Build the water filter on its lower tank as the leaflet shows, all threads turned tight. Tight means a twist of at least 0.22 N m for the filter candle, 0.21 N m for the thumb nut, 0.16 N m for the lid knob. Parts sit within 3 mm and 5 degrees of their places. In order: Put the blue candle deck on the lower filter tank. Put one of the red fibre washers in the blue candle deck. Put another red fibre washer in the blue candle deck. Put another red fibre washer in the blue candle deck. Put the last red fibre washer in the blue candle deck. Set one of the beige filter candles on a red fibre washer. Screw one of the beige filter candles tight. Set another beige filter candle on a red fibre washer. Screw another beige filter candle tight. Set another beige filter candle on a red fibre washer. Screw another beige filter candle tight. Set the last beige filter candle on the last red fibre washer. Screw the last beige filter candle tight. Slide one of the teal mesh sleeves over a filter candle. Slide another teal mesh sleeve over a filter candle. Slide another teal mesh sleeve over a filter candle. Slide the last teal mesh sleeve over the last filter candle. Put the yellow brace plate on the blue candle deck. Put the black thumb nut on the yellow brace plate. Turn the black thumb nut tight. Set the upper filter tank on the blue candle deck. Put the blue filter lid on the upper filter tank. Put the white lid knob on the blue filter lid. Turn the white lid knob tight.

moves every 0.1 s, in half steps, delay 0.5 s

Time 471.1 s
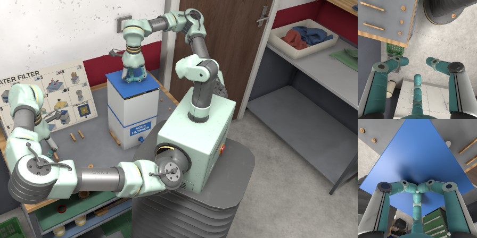C542 R476729555500600500566500575002t500491632i508505632m492504632e534675594 L411724441500600499599500484043t500530646i525485646m474486646e437667375

hold
hold
R502496499500502500500
R501498497
R501502497
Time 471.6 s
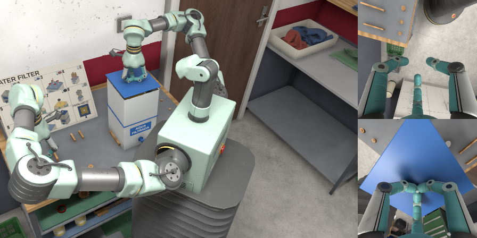C542 R477728555500600500566500575002t500491632i508505632m492504632e535675594 L411724441500600499599500484043t500530646i525485646m474486646e437667375

R501504497
R502508499
R502508499
R503510498
R503510498
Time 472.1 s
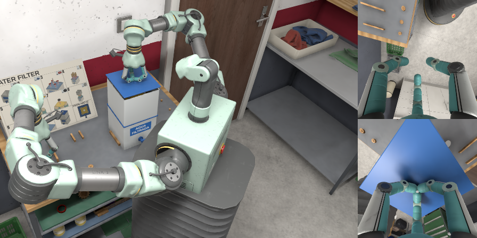C542 R477729555500600500566500575002t500491632i508505632m492504632e535675594 L411724441500600499599500484043t500530646i525485646m474486646e437667375

hold
hold
hold
R502498499t500505497i494496495m506497496
R502498499500502500500t500502499i498499499m502499499
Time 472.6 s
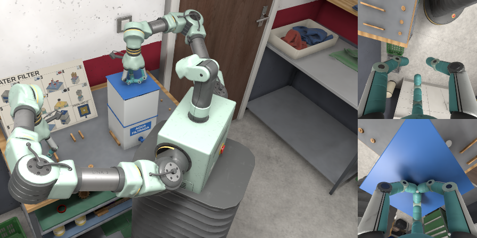C542 R477731555500600500566500575002t500491632i508505632m492504632e534676595 L411724441500600499599500484043t500530646i526485646m474486646e437667375

Rt500499500i501500500m499500500
Rt500498500i502501500m498501500
Rt500496500i503502500m497501500
R502494499t500496500i504502500m496502500
R502478499t500491500i507504500m493504500e498482492
R502458499t500493500m494504500
R502446499
